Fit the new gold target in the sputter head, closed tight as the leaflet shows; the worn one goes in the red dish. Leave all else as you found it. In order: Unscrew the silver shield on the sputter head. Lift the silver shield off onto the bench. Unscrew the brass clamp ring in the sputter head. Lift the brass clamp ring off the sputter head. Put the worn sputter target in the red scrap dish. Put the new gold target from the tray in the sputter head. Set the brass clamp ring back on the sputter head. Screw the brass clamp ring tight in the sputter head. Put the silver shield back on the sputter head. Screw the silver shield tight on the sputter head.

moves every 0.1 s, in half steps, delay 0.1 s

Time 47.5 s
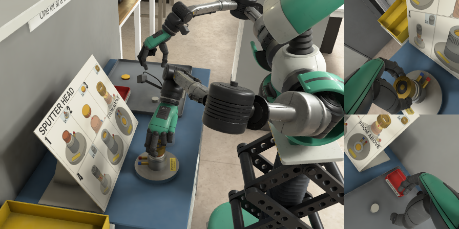C535 R483660553500600500403500474050t515514624i523579625m506579625r490540566l478539560e572620615 L491678456500600500518500598045t515484624i524425625m506424625r489457556l478458551e528602410

L502500498500474500500t502501500i500498500m500499500
Lt501501500i500498500m500498500
Lt501501500i500497500m500497500
Lt500505500i500494500m500495500r500500502l500501501
Li499496500r501502506l501503503
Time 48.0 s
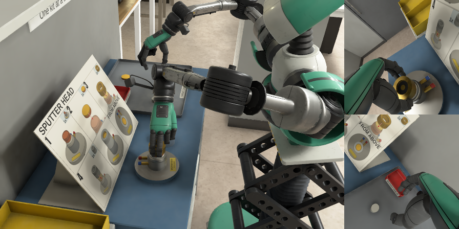C535 R483660553500600500403500474050t515514624i523579625m506579625r490540566l478539560e572620615 L491678456500600499500501600051t516487625i525421625m506421625r489457556l478458551e528600412

Lt499502500r500501504l501502505
L502500500500508500500r500503504
L500500500500530500500i500499500r500502504
L500498500500556500500t500499500l500499503
L502498500500584500500e527482455
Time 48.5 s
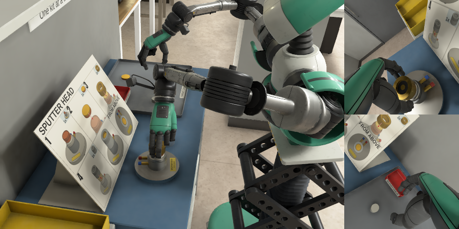C535 R483660553500600500403500474050t515514624i523579625m506579625r490540566l478539560e572620615 L491678456500600499521501598058t515490625i524417625m506418625r490461564l478461556e530599410

L502498500500602500500r500500502l500500502
L502500500500610500500e546488424
L500500500500612500500r500499501l501500501
L500498500500614500500l501500501
L500498498500612500500e568548392
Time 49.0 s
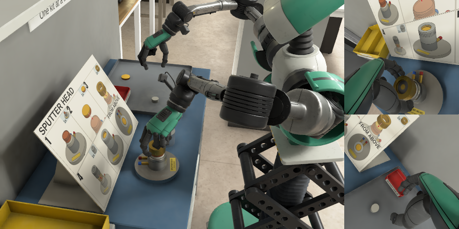C535 R483660553500600500403500474050t515514624i523579625m506579625r490540566l478539560e572620615 L491678456501600499588500548057t515490625i524417625m506417625r490460566l479460559e542598391

L500498498502612500500l500501501e571568398
L500500498502608500500
L500500498502600502500
L500500498502594500500
L498500498502588500500
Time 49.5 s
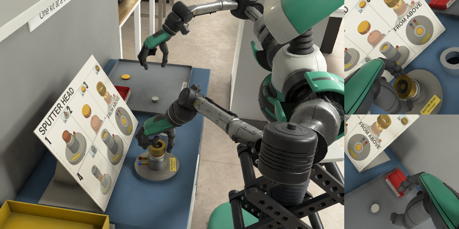C535 R483660553500600500403500474050t515514624i523579625m506579625r490540566l478539560e572620615 L491678456500600499590499456057t515490625i524417625m506417625r490460566l479461560e556611373

L496498499502586500500
L498498498502584500500
L498498500504586499500
L500498500502588498500
L498500500502596498500
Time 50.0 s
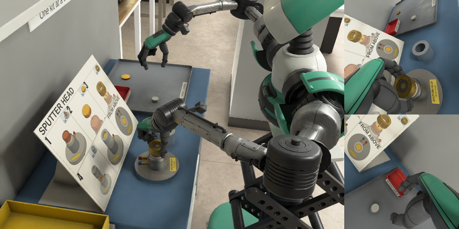C535 R483660553500600500403500474050t515514624i523579625m506579625r490540566l478539560e572620615 L491678456500600499534499406057t515490625i524417625m506417625r490460566l479461560e553616374

L498498502502604498500
L500500502502610498500e431510557
L500498502500614498500
L500498502500614498500e428502580
L500500502500614498500
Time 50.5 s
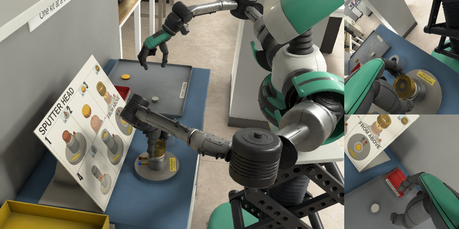C535 R483660553500600500403500474050t515514624i523579625m506579625r490540566l478539560e572620615 L491678456500600500443499418057t515490625i524417625m506417625r490460566l479461560e536619388

L500500500500612498500e445500582
L500500500498612498500i500501500
L500498500498596500500t500494500i500506500m500506500e466496565
L500500500498572500500t500489500i500511500m500511500
L502498500498542500500t500495500i500502500m500502500l500500499
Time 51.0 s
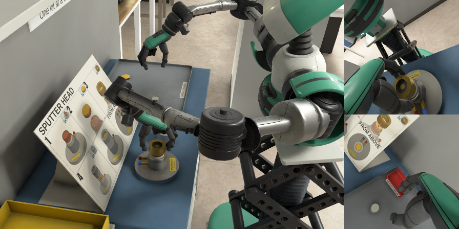C535 R483660553500600500403500474050t515514624i523579625m506579625r490540566l478539560e572620615 L491678456500600501400500501048t515485625i524422625m506422626r490460566l479461560e526619405

L500500500498518500500t500488498i499505499m500505498r500500498l500499498
L500500498t501477495i499510498m500509497r500500497l501500497
Lt501473493i499513498m500512496r500500497l501499497
Lm500512497r500500497
L502498500498482500500t502472493i498516497m500516496r500500497l501500498
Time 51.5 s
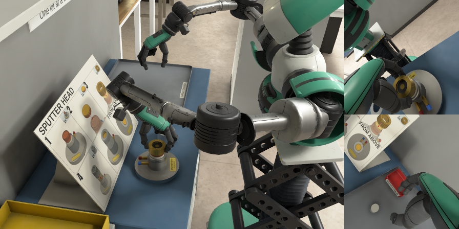C535 R483660553500600500403500474050t515514624i523579625m506579625r490540566l478539560e572620615 L491678456500600500400500509044t515482624i524423625m506422625r490460563l479460556e525619406

L500498500500456500500r500500497l500500498e510498479
L500498500500426500500r500500497l500500498
L500500500500404500500e531500440
L500500500500392500500m500515496r500499497l500499498
L500498498500388502500e555498418
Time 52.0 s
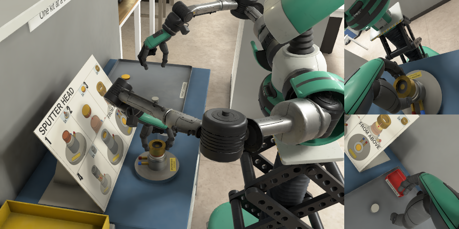C535 R483660553500600500403500474050t515514624i523579625m506579625r490540566l478539560e572620615 L491678456500600499411500454044t515482624i524424625m506423625r490460559l479460554e531620395

L500498498500388502500
L498500498502388502500r499499499l500499499e571492423
L498500498502388502500
L498500498500386502500
L498500498500392502500t503472492r500498499l500500499e565486452
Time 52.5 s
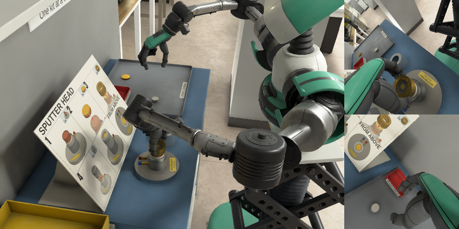C535 R484660553500600500403500474050t515514624i523579625m506579625r490540566l478539560e572620615 L491678456501600499490499401044t515482624i524424625m507423625r490458556l478458552e548618377

Re500502500 L498500498500402502500
L498500498500410502500e539474481
L500500498500414502500
L500500498500416502500e513498493
L500500498500414500500e495520497
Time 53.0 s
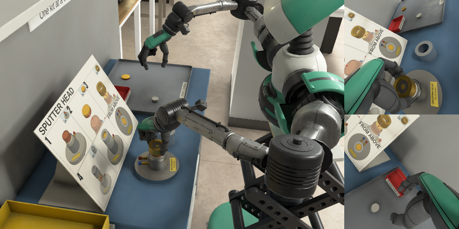C535 R483660553500600500403500474050t515514624i523579625m506579625r490540566l478539560e572620615 L491678456500600499572499431044t517482624i524424625m507424625r490457556l478458551e558614372

L499500496500408500500e477522507
L497500497500402500500
L498500498498396502500
L498500498498390500500t500472493m499514497e424472564
L500500498500388500500
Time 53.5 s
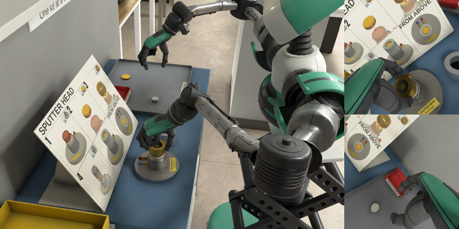C535 R484660553500600500403500474050t515514624i523579625m506579625r490540566l478539560e572620615 L491678456500600500600500501044t517483624i524424625m507424625r490457556l478458551e546614379

L500500498500388500500e423470587
L500500498500388500500t499471493i499514498m500512497e430476592
L500500498498388498500e441480591
Re500502498 L502502498500388498500e455466592
L502500498500394498500t500479496i498509499m500509498e474444592
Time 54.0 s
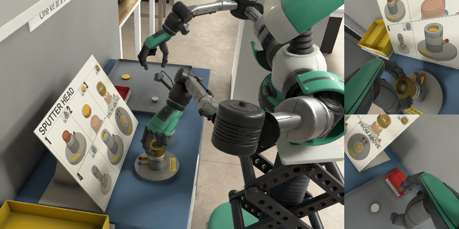C535 R483660553500600500403500474050t515514624i523579625m506579625r490540566l478539560e572620615 L491677456500600500544500590044t515484624i525425625m506425625r490457556l478458551e530608401

L502500498500416498500t501494499i499502499m500503499e488448572
L502500500500442498500t501500500i500499500m500499500e493472549
L500500500500470498500t501501500i500498500m500499500
Lt501501500i500498500m500498500
Lt501502500i500498500m500498500
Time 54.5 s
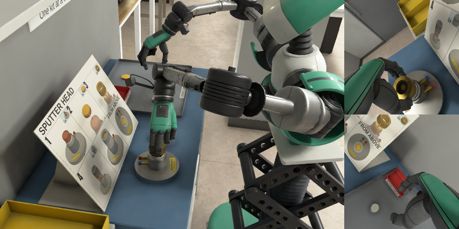C535 R483660553500600500403500474050t515514624i523579625m506579625r490540566l478539560e571620615 L491677456500600499500501600049t515487624i524423625m506423625r490457556l478458551e528601412

Lt501505500i500494500m500494500r500501502l500501501
L500500500t500505500m500495500r500502504l501501504
Lt499502500r500504505l501501503
L502500500500506500500i499499500r500502506l501501505
L502498500500526500500t499498500r500500504
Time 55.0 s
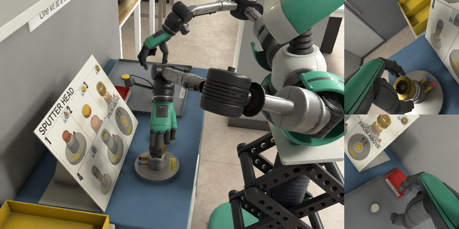C535 R483660553500600500403500474050t515514624i523579625m506579625r490540566l478539560e572620615 L491678456500600499501501600059t515491624i524417625m506417625r490460560l478460554e528601412

L500498500500554502500r500499503l500500503
L500498498502582502500t500499500r500500502l500500502e527480457
L502500498500602500500r500500502l500500502
L502498500500610500500r500500502
L500500500500612500500e552504414
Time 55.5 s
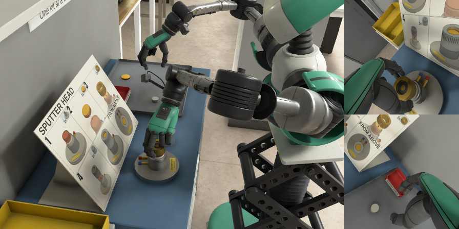C535 R483660553500600500403500474050t515514624i523579625m506579625r490540566l478539560e572620615 L491678456500600499561500580057t515489624i523417625m506417625r490460565l478460559e535598400

L500500500500612500500l501501501
L500500500500614500500e567542399
L500498500500612500500
L500498498502610500500
L500498498502600502500
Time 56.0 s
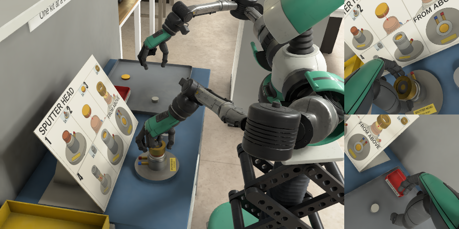C535 R483660553500600500403500474050t515514624i523579625m506579625r490540566l478539560e572620615 L491678456501600498600499492057t515489624i523417625m506417625r490460566l479461560e552607378

L500500498502592502500
L500500498502586500500
L498500500502584500500
L496498501502584500500e493532495
L498498498502586498500
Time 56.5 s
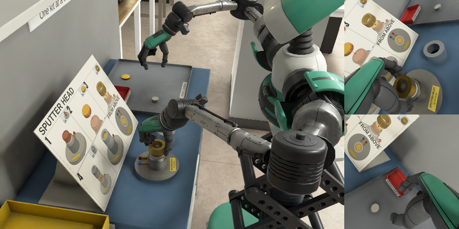C535 R483660553500600500403500474050t515514624i523579625m506579625r490540566l478539560e572620615 L491677456499600498557499418057t515489624i523417625m506417625r490460566l479461560e557614372

L500500498502588498500
L498498500502592498500
L498500502502602498500
L500500502502610498500e429508557
L500500502502614498500
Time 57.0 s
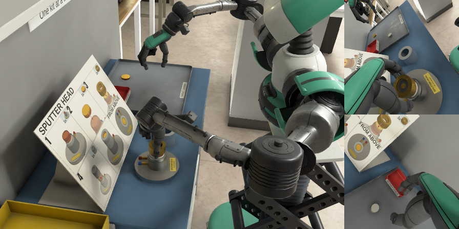C535 R483660553500600500403500474050t515514624i523579625m506579625r490540566l478539560e572620615 L491677456500600499484499401057t515489624i523417625m506417625r490460566l479461560e544619380

L498498500500614498500
L500498502500612498500e433504583
L502500502498612498500
L502500500498612500500e449494583
L500500500498602500500t500495500i500505500m500505500
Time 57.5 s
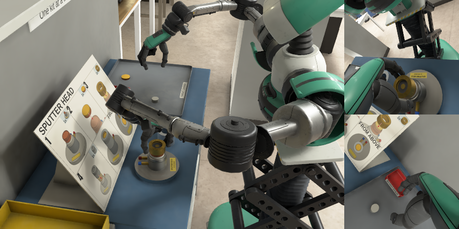C535 R483660553500600500403500474050t515514624i523579625m506579625r490540566l478539560e572620615 L491677456500600500408500461057t515489624i523417625m506417625r490460566l479461560e528620399

L500498500498578500500t500489500i500511500m500511500
L500500500498548498500t500494500i500503500m500503500l500500499
L500500498498522498500t501486498i500506499m500505498r500500497l500500498
L500500498498506500500t502476495i499510498m500510497l500500497
Lt502473493i499513497m500512496r500500497l501500497
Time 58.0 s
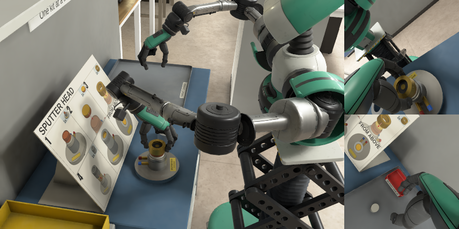C535 R483660553500600500403500474050t515514624i523579625m506579625r490540566l478539560e572620615 L491677456500600500400500509045t515482624i524423625m506423625r490460564l479461558e525620406

Lt502471492i499515497m500515496r500500497
L502498498498488500500r500500497l501499497
L502498498500462500500t502472493r500500497e508494482
L500500498500432500500r500500497l500500498
L500498498500406500500t504472493r500499497l500500498
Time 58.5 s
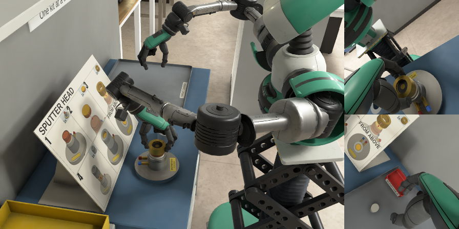C535 R483660553500600500403500474050t515514624i523579625m506579625r490540566l478539560e572620615 L491677456500600499400500492044t514482624i525423625m506423625r490460560l479460554e527619403

L500498500500392500500e544502424
L500498500502388502500
L500498500502388502500r499499498l500499499e562496418
L500498498502386502500
L500500498500386500500e574490428
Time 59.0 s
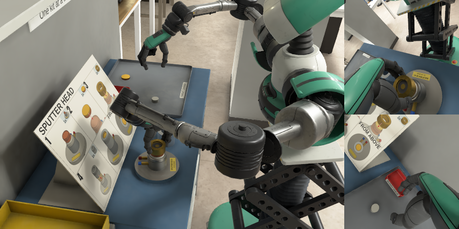C535 R483660553500600500403500474050t515514624i523579625m506579625r490540566l478539560e572620615 L491677456500600499448499414044t515482624i525423625m507423625r490459557l479460552e540619383

L500500498502386500500r500498499l500499499
L500500498502392502500
Re500502500 L500500500502400502500e557484462
L500500500500406502500
L500500500500412502500
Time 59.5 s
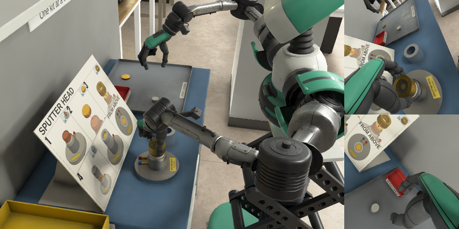C535 R484660553500600500403500474050t515514624i523579625m506579625r490540566l478539560e572620615 L491677456501600499539499408044t515482624i525423625m507423625r490457556l478458551e556616372

L500500500500416502500
L500502498500414500500e498510498
Re500504502 L500502498500408500500e481524506
L498500498500400502500
L498500498500394502500
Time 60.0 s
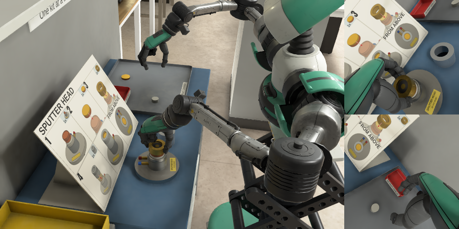C535 R484660553500600500403500474050t515514624i523579625m506579625r490540566l478539560e571621615 L491677456501600499596499471044t516482624i525423625m507423625r490457556l478458551e554617373

L498500498500388500500
L498500498500388500500
L498500498498388500500e421470587
L498500498498388500500
L500500498498386498500e439474594
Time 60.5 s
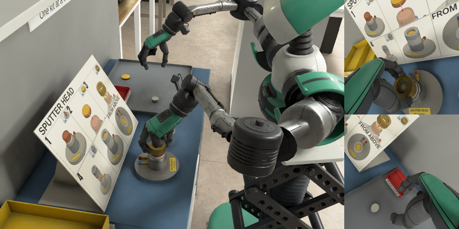C535 R484660553500600500403500474050t515514624i523579625m506579625r490540566l478539560e572620615 L491677456500600500583500556044t516483624i525424625m507424625r490457556l478458551e535611391

L500500498500386498500e458452598
L500496498498392498500e474434594
L500494500498414498500t503470492i497513498m500512497e485454571
L500492498500438498500e495466548
L500494498500466498500e498480529
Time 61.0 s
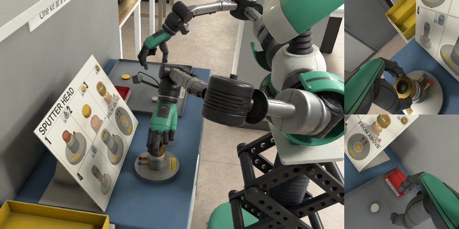C535 R483660553500600500403500474050t515514624i523579625m506579625r490540566l478539560e571621615 L491677456500600500510500599044t515483624i524424625m507424625r490457556l478458551e528601411

hold
hold
hold
R502500473500496500500 L502484500
R503502442500490500500 L501468496500504500500
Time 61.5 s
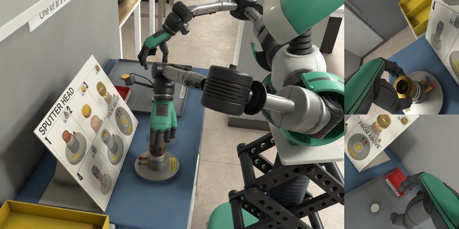C535 R484660552500600500404500474050t515514624i523579625m506579625r490540566l478539560e571620615 L491676456500600499500501600044t516483624i523424625m507424625r490457556l478458551e529599412

R505504413500486500500e452478478 L498460484502524500500
R505504396500482500500e442472472 L495464470502548500500
R507504386500480500500e435472466 L494476454500574500500
R509504383500480500500e431474458 L493490442498594500500t501471492i499515497
R508504383500482500500e429474450 L492498436500602500500
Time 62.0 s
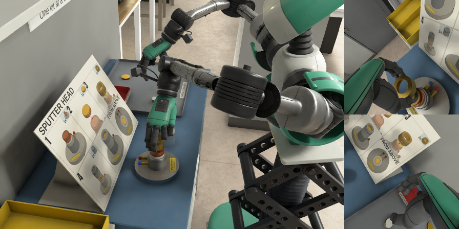C535 R485661526500600500409500459050t515514624i523579625m506579625r490540566l478539560e556614607 L489669447500600500548500588044t516483624i524424625m507424625r490457556l478458551e539595397

R509504383500482500500e430476444 L492500436500604498500
R508504383500480502500e433480439 L490498437500604500500e605574374
R507504386498480502500e436484434 L490498439500604500500e611602385
R506506390498480500500 L492500438500600502500e615604408
R507504394498482500500 L492502438500596502500
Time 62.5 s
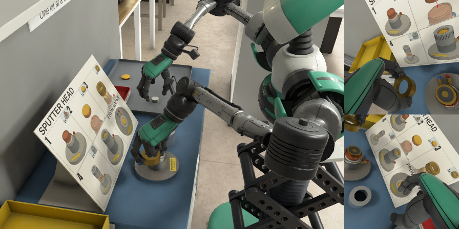C535 R488663499500600500416500445050t515514624i523579625m506579625r490540566l478539560e538609590 L487668433501600499597499524044t516482624i524424625m507424625r490457556l478458551e565613368

R508506400500484500500 L491514443500590502500
R507508404500486500500 L490528447500586500500
R505514403498488500500 L492552455502572500500
R503518397498492502500 L493580469502548502500
R506522400498494502500e468500411 L498594482500526502500e504514499
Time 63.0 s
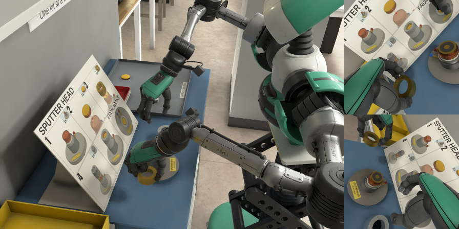C535 R490666470500600500425501434050t515514624i523579625m506579625r490540566l478539560e527609569 L485679420500600499587499451044t515482624i524424625m507424625r490457556l478458551e578625363

R507522412 L500588492e495512503
R504516438 L502562498500502500500e493510504
R504508470 L500530502e496508501
R501500494 L500506502
hold
